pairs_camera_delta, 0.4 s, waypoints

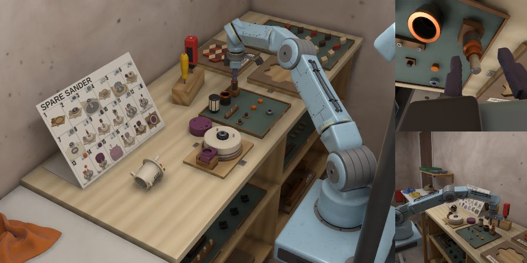R 144 -209 2012, 1 80 60, 5 -60 80, 46. Base. Camera 1948, -1 -80 -60

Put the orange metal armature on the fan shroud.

position x=+1 y=+23 z=+19 rotation rx=-0.2 ry=-0.2 rz=+0.6
